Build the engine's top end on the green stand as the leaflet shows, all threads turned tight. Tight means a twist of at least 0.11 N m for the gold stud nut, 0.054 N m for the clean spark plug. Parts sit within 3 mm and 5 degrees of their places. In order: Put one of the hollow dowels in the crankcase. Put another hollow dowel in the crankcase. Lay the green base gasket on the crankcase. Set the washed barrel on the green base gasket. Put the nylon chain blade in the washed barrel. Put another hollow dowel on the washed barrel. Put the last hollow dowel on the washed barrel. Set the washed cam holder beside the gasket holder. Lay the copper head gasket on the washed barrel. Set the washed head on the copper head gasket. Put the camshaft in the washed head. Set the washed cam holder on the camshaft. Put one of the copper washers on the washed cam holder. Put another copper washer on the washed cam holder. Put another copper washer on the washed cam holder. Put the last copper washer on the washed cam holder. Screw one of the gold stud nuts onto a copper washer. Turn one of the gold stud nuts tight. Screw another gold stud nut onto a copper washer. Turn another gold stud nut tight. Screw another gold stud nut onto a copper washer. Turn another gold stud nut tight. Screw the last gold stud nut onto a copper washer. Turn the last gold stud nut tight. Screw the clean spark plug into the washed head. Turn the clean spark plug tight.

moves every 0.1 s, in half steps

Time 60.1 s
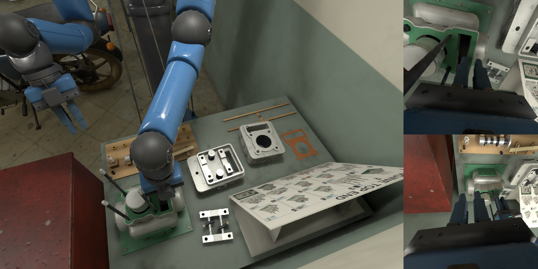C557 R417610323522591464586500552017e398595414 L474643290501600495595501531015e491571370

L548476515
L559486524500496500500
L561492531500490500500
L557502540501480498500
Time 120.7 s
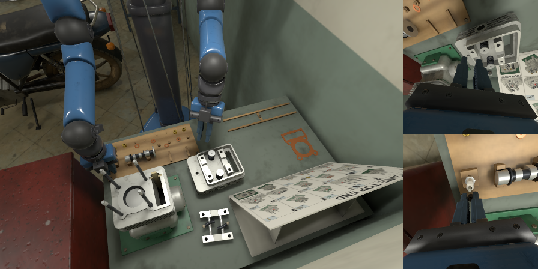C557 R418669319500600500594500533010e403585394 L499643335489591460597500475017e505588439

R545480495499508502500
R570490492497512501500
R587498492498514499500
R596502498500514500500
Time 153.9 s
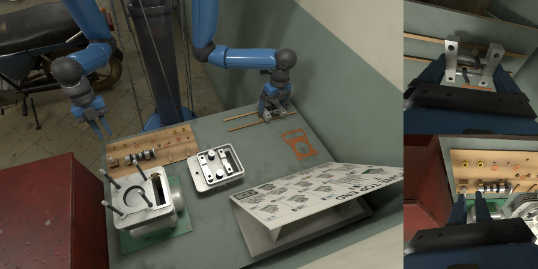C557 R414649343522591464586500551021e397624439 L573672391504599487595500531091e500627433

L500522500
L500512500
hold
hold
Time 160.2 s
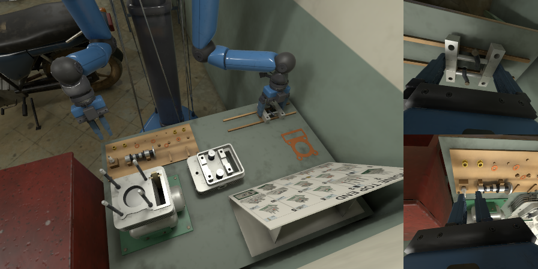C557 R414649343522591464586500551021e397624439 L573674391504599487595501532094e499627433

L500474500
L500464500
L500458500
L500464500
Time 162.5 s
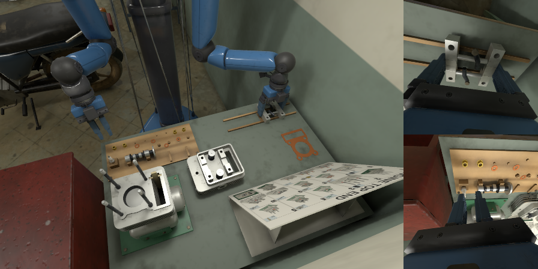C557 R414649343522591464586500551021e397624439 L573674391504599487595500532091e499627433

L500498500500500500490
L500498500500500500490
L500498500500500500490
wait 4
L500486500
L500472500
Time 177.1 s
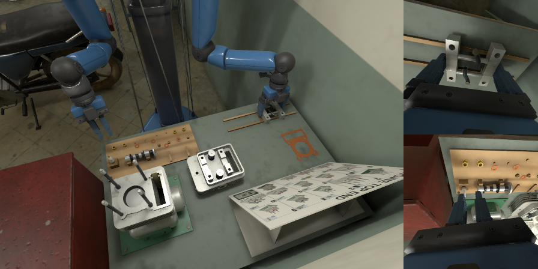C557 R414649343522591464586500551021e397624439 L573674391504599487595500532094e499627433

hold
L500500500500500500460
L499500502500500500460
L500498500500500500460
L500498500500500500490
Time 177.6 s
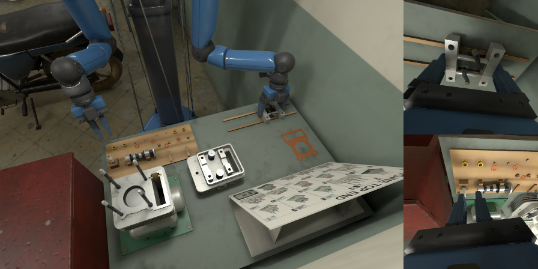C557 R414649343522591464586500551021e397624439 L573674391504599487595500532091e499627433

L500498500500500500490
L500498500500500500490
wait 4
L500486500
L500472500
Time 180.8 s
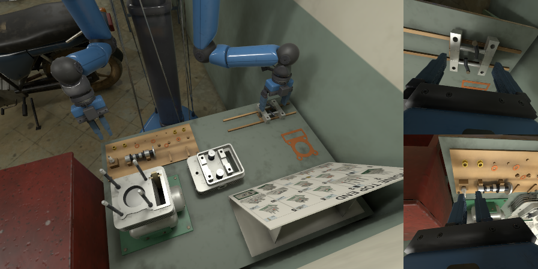C557 R414649343522591464586500551021e397624439 L573665391505599487595500532094e501627432

L499488502
L500496500
hold
hold
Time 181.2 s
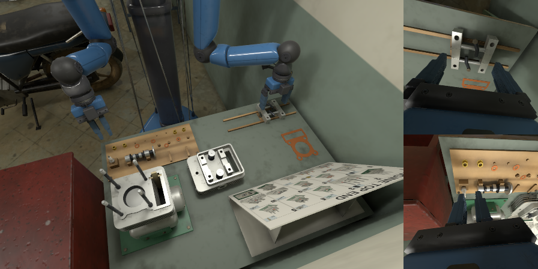C557 R414649343522591464586500551021e397624439 L573664391504599487595500531094e501627432

L502516501
L502530501
L500538500
L500538500
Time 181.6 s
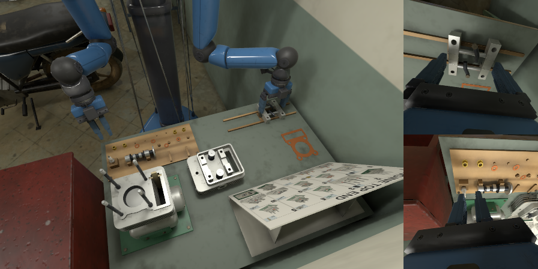C557 R414649343522591464586500551021e397624439 L573670391504599487595500532094e500627432

L500530500
L500520500
L500510500
hold
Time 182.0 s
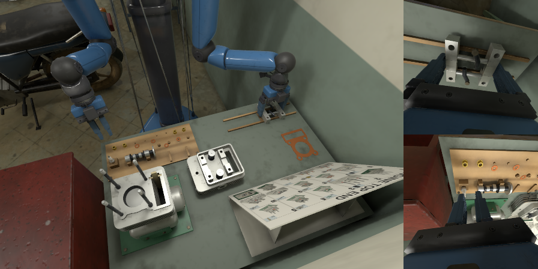C557 R414649343522591464586500551021e397624439 L573674391504599487595500531094e499627433

hold
L500498500500500500460
L500500500500500500460
L500500500500500500460
hold
L500498500500500500460
L500498500500500500490
L500498500500500500490
L500498500500500500490
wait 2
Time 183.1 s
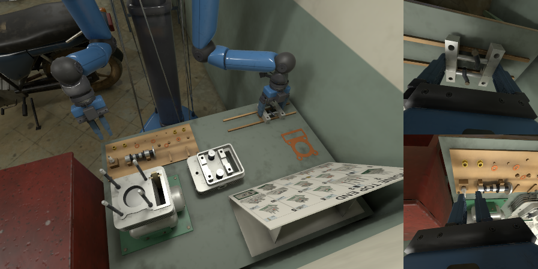C557 R414649343522591464586500551021e397624439 L573674391504599487595500532091e499627433

hold
hold
L500486500
L500472500
L500464500
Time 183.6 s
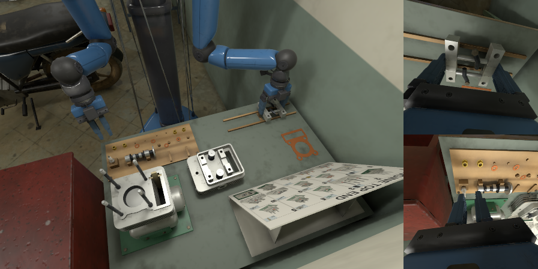C557 R414649343522591464586500551021e397624439 L573670391504599487595500532091e500627433

L500464500
L499486502
L499512502
L497528501
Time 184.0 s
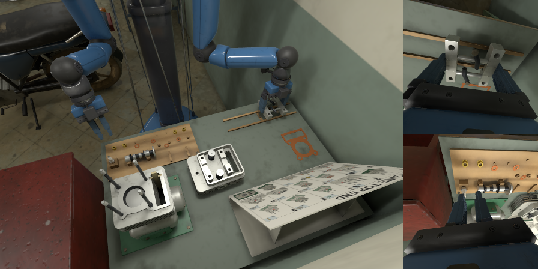C557 R414649343522591464586500551021e397624439 L573670391504599487595500532091e500627432

L499530502
L499522502
L500512500
L500506500
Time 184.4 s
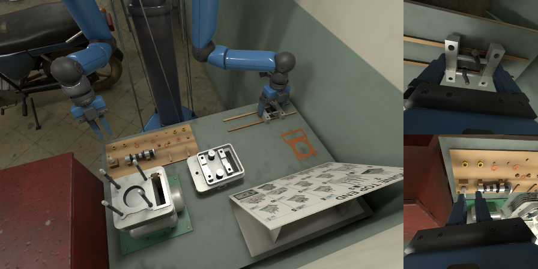C557 R414649343522591464586500551021e397624439 L573674391504599487595500531091e499627433

hold
hold
L500500500500500500510
hold
hold
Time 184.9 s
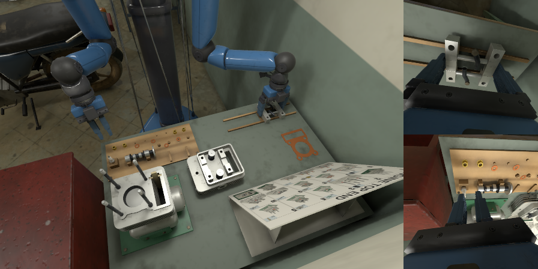C557 R414649343522591464586500551021e397624439 L573674391504599487595500531094e499627433

hold
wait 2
L500488500
L500474500
L500464500
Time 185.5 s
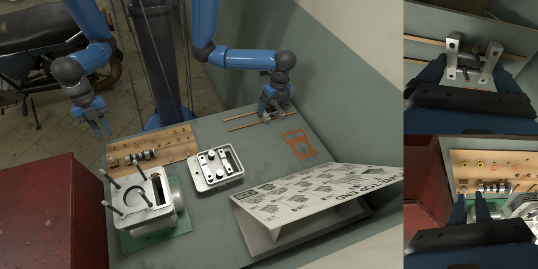C557 R414649343522591464586500551021e397624439 L573672391504599487595500532094e500627433

L500460500
L500464500
L498474499
L498486499
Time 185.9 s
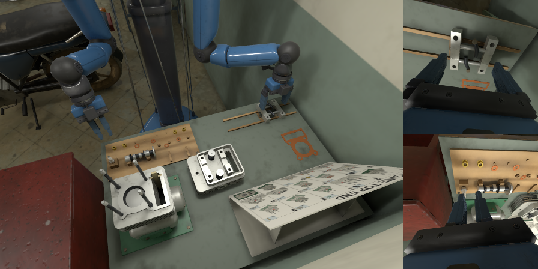C557 R414649343522591464586500551021e397624439 L573664391504599487595500532094e501627432

L500496500
hold
hold
L500516500
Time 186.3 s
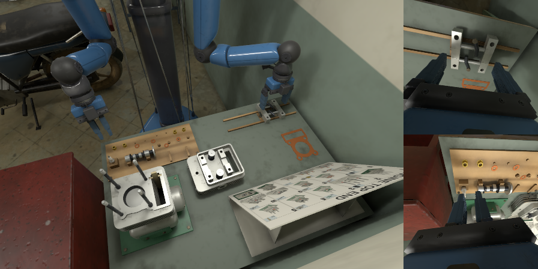C557 R414649343522591464586500551021e397624439 L573664391504599487595500531094e501627432

L500530500
L499538502
L501538503
L500530500
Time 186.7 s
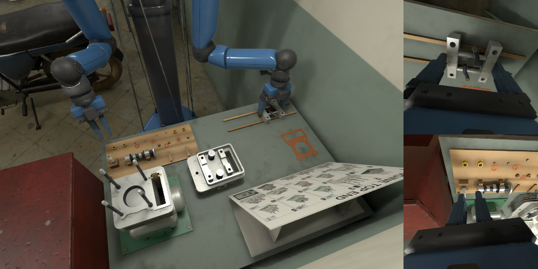C557 R414649343522591464586500551021e397624439 L573672391504599487595500531094e500627433

L500520500
L500510500
hold
hold
L500500500498500499460
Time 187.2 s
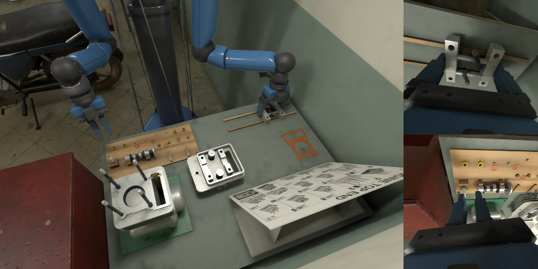C557 R414649343522591464586500551021e397624439 L573674391504599487595500531094e499627433

L500500500500500500460
L500498500500500500460
L500498500500500500460
L500498500500500500490
L500498500500500500490
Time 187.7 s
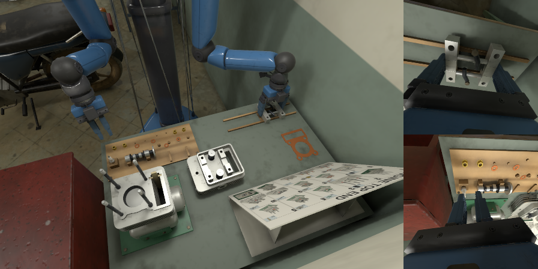C557 R414649343522591464586500551021e397624439 L573674391504599487595500531091e499627433

L500498500500500500490
hold
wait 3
L500498500500500500510
hold
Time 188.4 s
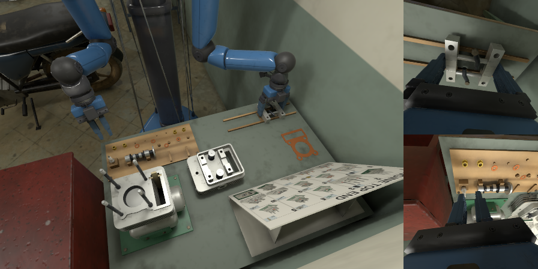C557 R414649343522591464586500551021e397624439 L573674391504599487595500531094e499627433

hold
hold
L500486500
L500470500
L500460500
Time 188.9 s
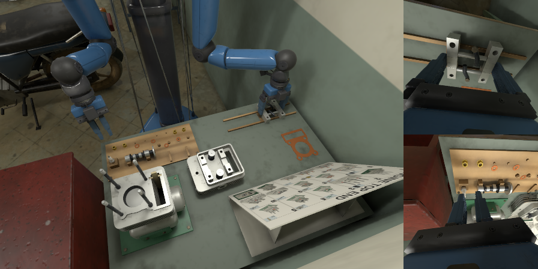C557 R414649343522591464586500551021e397624439 L573672391504599487595500532094e500627433

L498454499
L491462490
L484474481497500501500
L489488485
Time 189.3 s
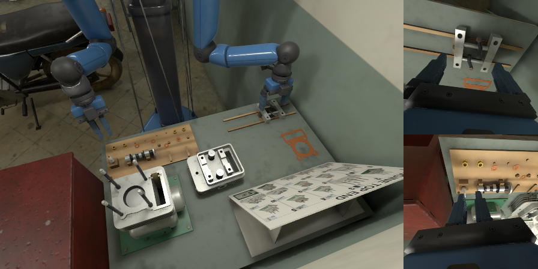C557 R414649343522591464586500551021e397624439 L572663389504599486595500532094e501627432

hold
L500500500
hold
L495498496500500500460
L475494466499502502460
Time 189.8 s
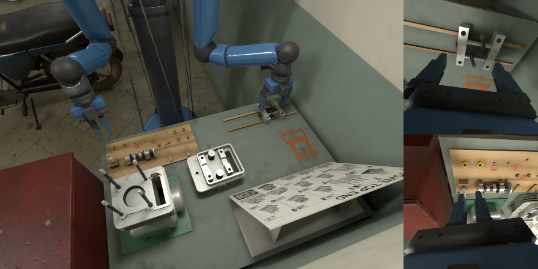C557 R414649343522591464586500551021e397624439 L571662388504599486595501532094e501627432

L455488436498502504460
L444486421498500506500
L440484415497502507460
L438482414497502507460
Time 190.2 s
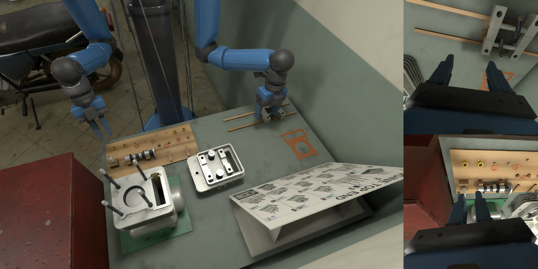C557 R414649343522591464586500551021e397624439 L559659371500599485595504530060e503627432

L434480417500502506470
L434480419500502506500
L430480422
L428480423
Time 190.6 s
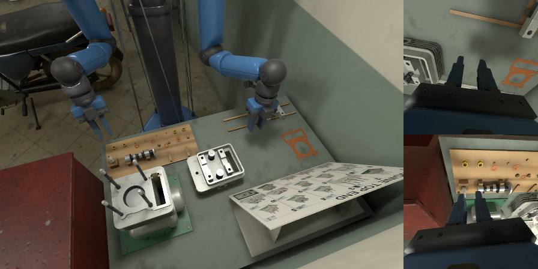C557 R414649343522591464586500551021e397624439 L547656356497599485595507529030e508627426

L427482425498498499500
L426486427
L426490427499496497500
L430496428500496494500
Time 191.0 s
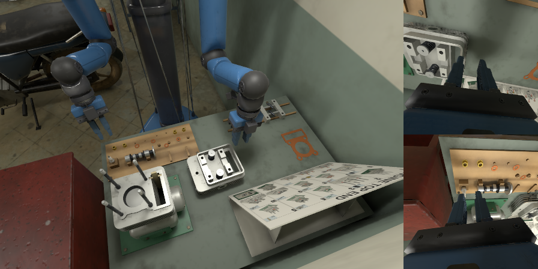C557 R414649343522591464586500551021e397624439 L529652337499599485595506531030e509626417

L435500432503496493500
L452502448502496494500
L470504468500498496500
L486502486
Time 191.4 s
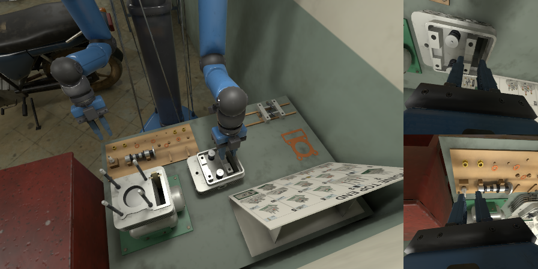C557 R414649343522591464586500551021e397624439 L518653326505599487594500534030e507624407

L495498496500500500500
hold
hold
L502510501
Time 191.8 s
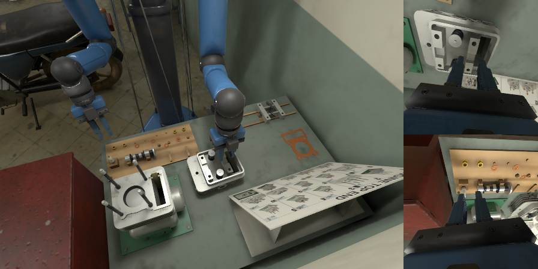C557 R414649343522591464586500551021e397624439 L517653325505599487594500534030e507624407

L502522501
L500534500
L500540500
L500534500
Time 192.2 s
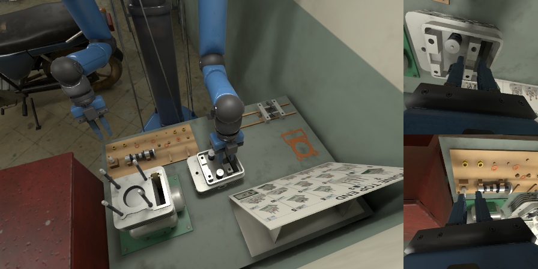C557 R414649343522591464586500551021e397624439 L517660325505599487594500534030e507624409

L500526500
L500520500
L500516500
L500508500
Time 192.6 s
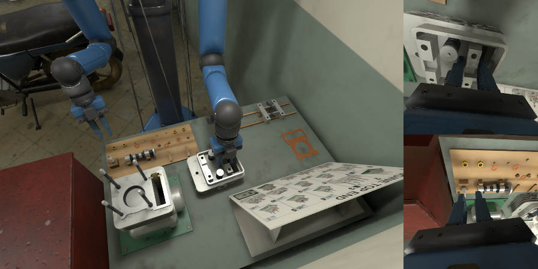C557 R414649343522591464586500551021e397624439 L517665325505599487594500534030e507625410

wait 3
L500500500500500500470
hold
hold
L500498500
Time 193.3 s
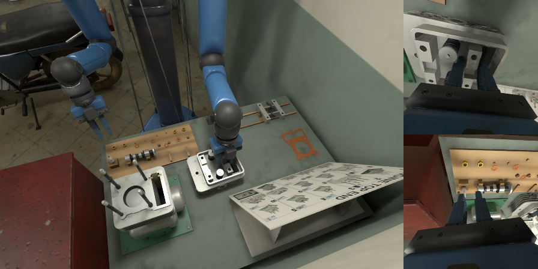C557 R414649343522591464586500551021e397624439 L517665325505599487594500534028e507625410

hold
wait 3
L500498500500500500510
L500498500500500500507
hold
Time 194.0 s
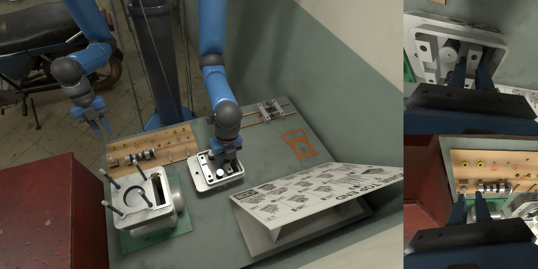C557 R414649343522591464586500551021e397624439 L517665325505599487594500534023e507625410

hold
hold
hold
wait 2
L500488500
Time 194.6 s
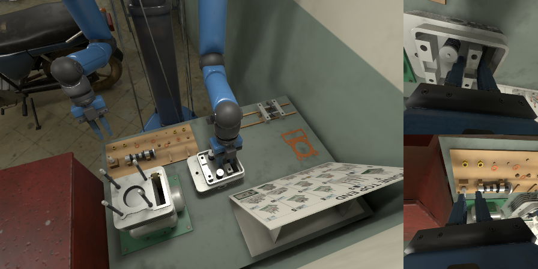C557 R414649343522591464586500551021e397624439 L517665325505599487594500534030e507625410

L500474500
L500460500
L500454500
L500458500
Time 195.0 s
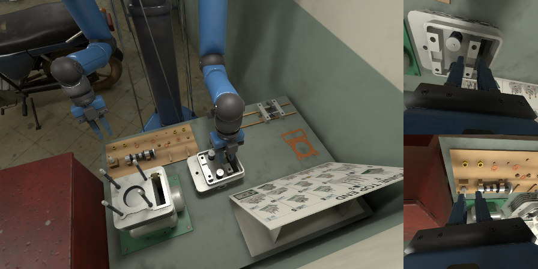C557 R414649343522591464586500551021e397624439 L517656325505599487594500534030e507624408

L500470500
L500484500
hold
hold
hold
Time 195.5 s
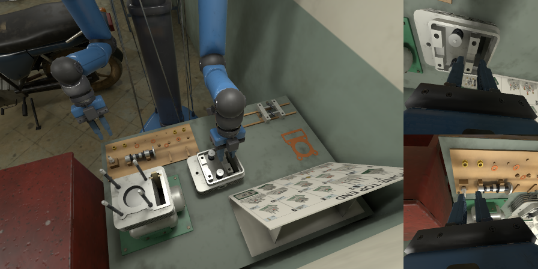C557 R414649343522591464586500551021e397624439 L517653325505599487594500534030e507624407

L500510500
L500522500
L500532500
L501538503
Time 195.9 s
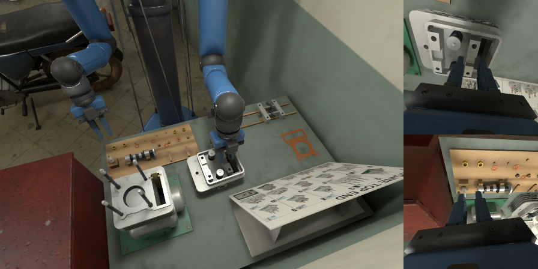C557 R414649343522591464586500551021e397624439 L517658325505599487594500534030e507624408

L501536503
L500528500
L500520500
L500514500
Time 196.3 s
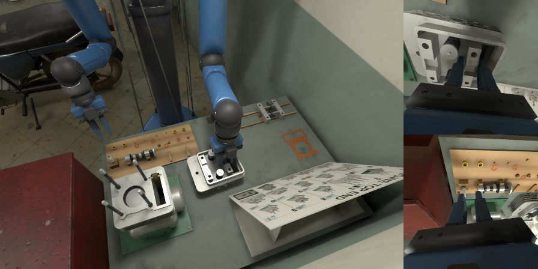C557 R414649343522591464586500551021e397624439 L517664325505599487594500534030e507625410

L500508500
hold
hold
hold
L500498500500502500470
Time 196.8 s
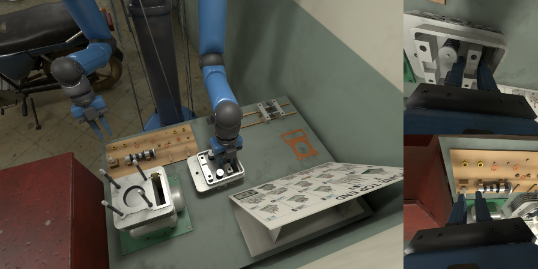C557 R414649343522591464586500551021e397624439 L517665325505599487594500534030e507625410

hold
L500500500500500500500
L500500500
hold
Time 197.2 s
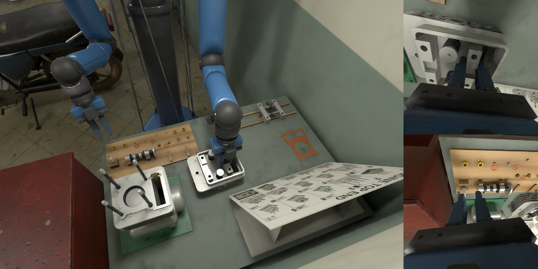C557 R414649343522591464586500551021e397624439 L517665325505599487594500533018e507625410

hold
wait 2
L500494500
L500482500
L500460500
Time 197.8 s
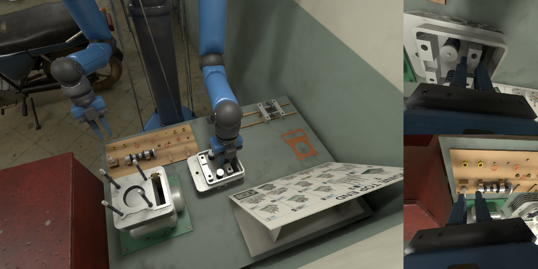C557 R414649343522591464586500551021e397624439 L517665325505599487594500533019e507625410

L498440499
L496442498
L498450499
L498466499
